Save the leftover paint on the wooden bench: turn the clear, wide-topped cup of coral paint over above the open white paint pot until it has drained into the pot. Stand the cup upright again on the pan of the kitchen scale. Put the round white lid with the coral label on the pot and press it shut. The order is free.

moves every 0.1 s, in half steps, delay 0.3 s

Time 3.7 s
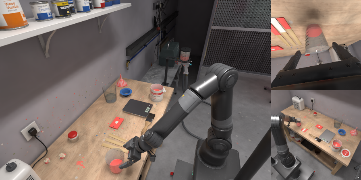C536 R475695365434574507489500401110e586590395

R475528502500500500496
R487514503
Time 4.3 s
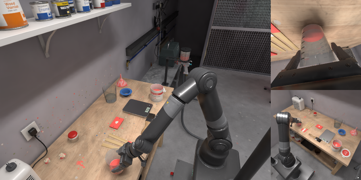C536 R467705366433574507489500401099e573595398

R500498500500500500496
R500500500500500500505
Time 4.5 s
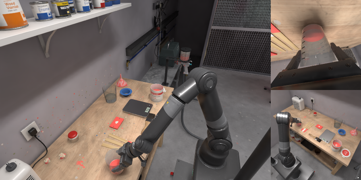C536 R467705366433574507489500401098e573595398

hold
R502500500500500500500
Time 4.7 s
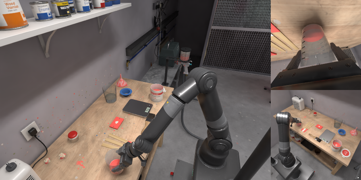C536 R466705366433574507490500401097e573595398

R502500500500502500505
hold
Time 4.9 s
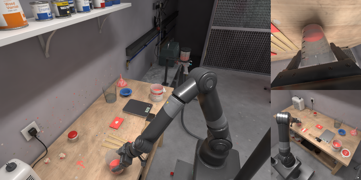C536 R466705366433574507490500401096e573595398

R500500500500500500500
R500492500
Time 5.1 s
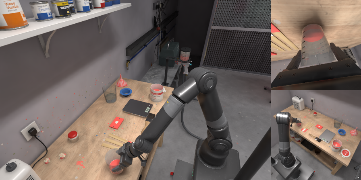C536 R467705366433574507490500401095e573595398

R500476500
R503452505
